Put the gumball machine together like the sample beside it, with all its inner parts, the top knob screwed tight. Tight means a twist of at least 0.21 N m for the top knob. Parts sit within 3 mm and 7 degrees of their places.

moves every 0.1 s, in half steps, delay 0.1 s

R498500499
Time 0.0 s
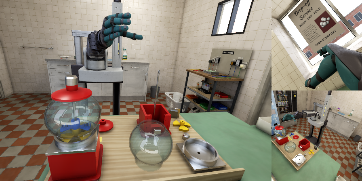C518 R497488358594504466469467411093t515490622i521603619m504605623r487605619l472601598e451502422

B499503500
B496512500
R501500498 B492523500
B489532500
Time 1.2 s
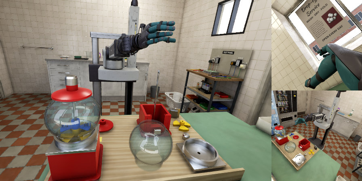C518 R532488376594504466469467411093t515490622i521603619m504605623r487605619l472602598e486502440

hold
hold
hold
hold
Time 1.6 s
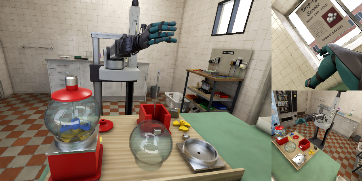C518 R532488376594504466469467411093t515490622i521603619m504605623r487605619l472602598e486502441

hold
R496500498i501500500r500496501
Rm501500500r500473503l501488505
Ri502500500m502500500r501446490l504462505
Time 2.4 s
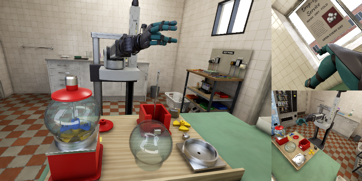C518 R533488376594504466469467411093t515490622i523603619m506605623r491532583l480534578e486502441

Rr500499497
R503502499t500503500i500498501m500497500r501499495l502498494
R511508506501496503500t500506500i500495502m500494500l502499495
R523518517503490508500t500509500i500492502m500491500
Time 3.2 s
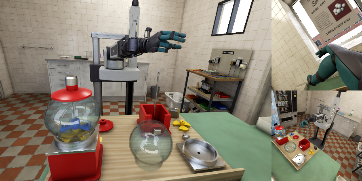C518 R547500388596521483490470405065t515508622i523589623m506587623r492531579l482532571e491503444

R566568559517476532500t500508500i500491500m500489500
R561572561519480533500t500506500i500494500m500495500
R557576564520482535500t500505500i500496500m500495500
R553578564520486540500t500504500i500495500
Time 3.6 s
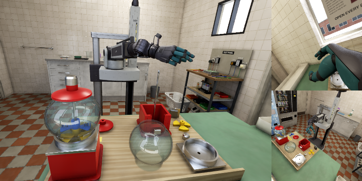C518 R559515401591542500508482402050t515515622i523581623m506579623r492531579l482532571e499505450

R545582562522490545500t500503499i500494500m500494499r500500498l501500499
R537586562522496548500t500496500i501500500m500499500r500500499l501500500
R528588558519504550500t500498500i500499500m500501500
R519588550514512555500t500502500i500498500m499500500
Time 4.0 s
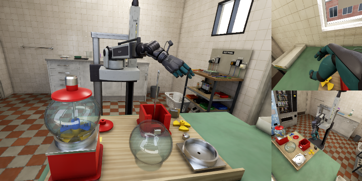C518 R568536416571570511513502401047t515515622i524578623m507576623r492531578l482532570e512505458

R506584539510518555500t501518496i499490499m499492498r500499497l501499498
R494582529504524552500t500501500i500501500m500501500r499500500l500500501
R482588518501526550500t499497501i500503500
R476590512499524545500
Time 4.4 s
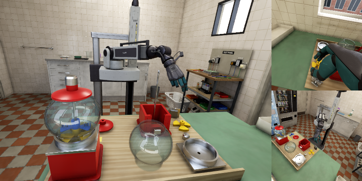C518 R565558423536593504491508401041t515519622i523576623m506576623r491531578l482532571e527510466

R473586508499518533500
R474572507502510522500t500499500
R482552504504504513500l501500500
R490532502503502506500
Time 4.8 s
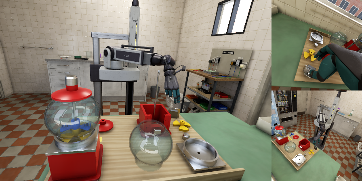C518 R560571425523597503483507402043t515518622i523577623m506577623r491531578l481532571e532520469

R495516502
hold
hold
hold
hold
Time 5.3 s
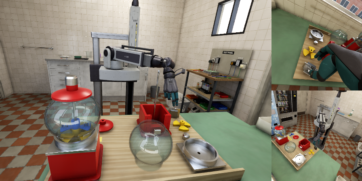C518 R560573425522597503483507402044t515518622i523577623m506577623r491531578l482532571e532521469

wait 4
R497500496
hold
R497500496
hold
hold
R499512497
R500526496501500503500
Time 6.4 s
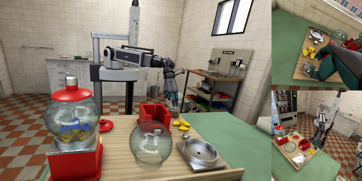C518 R560575425522597503483507402044t515518622i523577623m506577623r491531578l482532571e532522469

R502532496
R502532496
R499530497
R496528498
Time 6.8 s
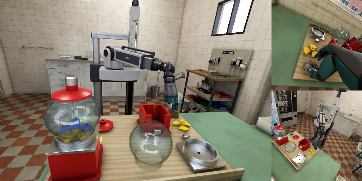C518 R560582425521598504483507402044t515518622i523577623m506577623r491531578l482532571e533528468

R498526499
R499522497
R499514497
hold
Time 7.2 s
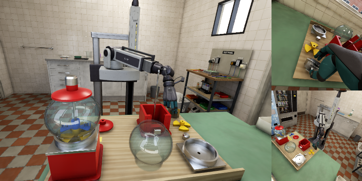C518 R560586424521598504483507402044t515518622i523577623m506577623r491531578l482532571e533532468

hold
R498498499
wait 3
Rt500504500i500497500m500497500
Rt500505500i500495500m500495500
Rt500505500
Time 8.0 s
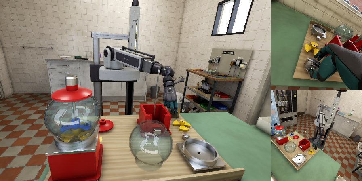C518 R560586425521598504483507402038t515521622i523574623m506574623r491531578l482532571e533532468

Rt500504500i500496500m500495500
Rt500504500i500496500m500495500
Rt500504500i500496500m500495500
Rt500504500i500496500m500495500
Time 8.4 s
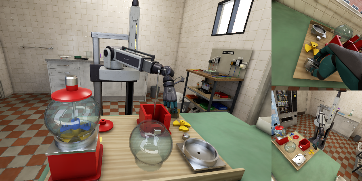C518 R560586425521598504483507402028t515526622i523569623m506568623r491531578l482532571e533532468

Rt500505500i500496500m500495500
Rt500505500i500496500m500501500
Rt500501499i500499500m500499499
Rt500506498i500498500m500496499r500500498l501500499
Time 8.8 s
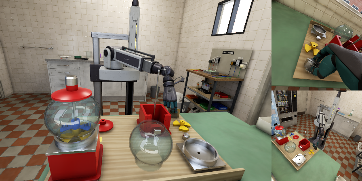C518 R560586425521598504483507402024t515528623i524567623m506567623r491531578l482532571e533532468

Rt501511496i499495499m500493498r501499496l501499497
Rt502515495i499493498m500493498l502499496
Rr500499496l502499496
R499492497500504500500m499493498r500499496l502500496
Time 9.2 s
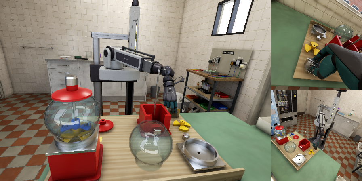C518 R560586425521598504483507402021t515529622i523566623m507566623r492530575l483531566e533532468

R496480498500506500500t501514496i499493499r500499496l501500496
R496474500500514500500r500499496l501499496
R496478500501526498500m500492497r500499496l501499496
R496484498501532498500r500499496l501500497
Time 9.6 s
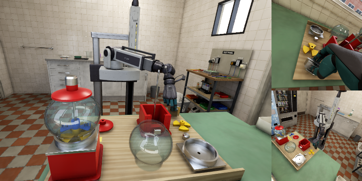C518 R560582425522598501471507404021t515529622i523566623m506566623r492529570l484530561e535528469

R495490497500534500500r500499496
R495496497502534501500r500499496l500501498
R494498499502534501500
R494500499500534500500
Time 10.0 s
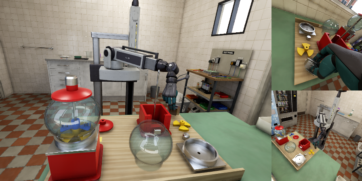C518 R559581424521598495445507417021t515529622i523566623m506566623r492528566l483531558e541527468

R496500498500534500500r500500497l500500499
R495500497500534500500
R495498497502534501500
R494498499502534501500
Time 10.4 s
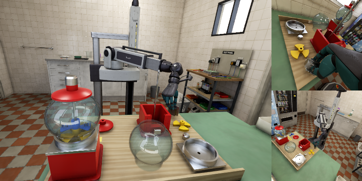C518 R558581424519598490427507432021t515529622i523566623m506566623r492528565l483531556e547527467

R496498498500534500500
R496500498500532500500
R496500498500526500500
R496498498500516500500
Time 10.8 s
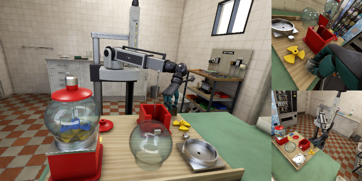C518 R557581424516598485413507451021t515529622i523566623m506566623r492528565l483531556e552528464

R496498498502508501500
hold
hold
hold
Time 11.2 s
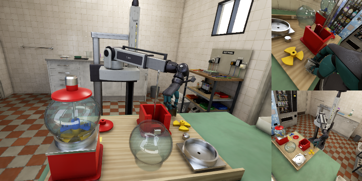C518 R557581424515598485411507454021t515529622i523566623m506566623r492528565l483531556e553528463

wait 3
R498508499500498500500
R500518500499496502500
R500520500
R498516499499498502500
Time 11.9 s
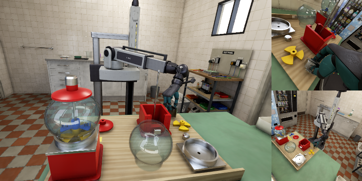C518 R557584424514598485412506453021t515529622i523566623m506566623r492528565l483531556e553531464

R498514499
R498512499t500513496r500501498
hold
hold
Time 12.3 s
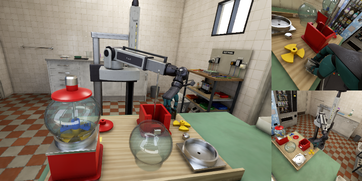C518 R557586424514598485412505452021t515529622i523566623m506565623r493529564l483531556e553533464

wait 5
Rt500507498i500496499m500496499
Rt501500500i500499500m500499500r500500501
Rt500499500i500501500m500501500r500500501
Rr500500499
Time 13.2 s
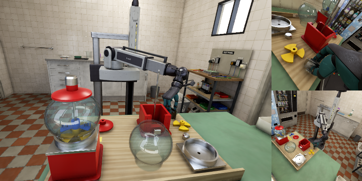C518 R557586424514598485412505452024t515527622i523566623m506566623r493529564l483531556e553533464

Rt500500499i500502500m500502500r500500499
Ri500502500m500502500
Rt500496500i500505500m500505500r500500501
R499496497t500492500i500508500m500508500r499501505l500500502
R499482497t500491500i500508500m500508500r499501505l500500508
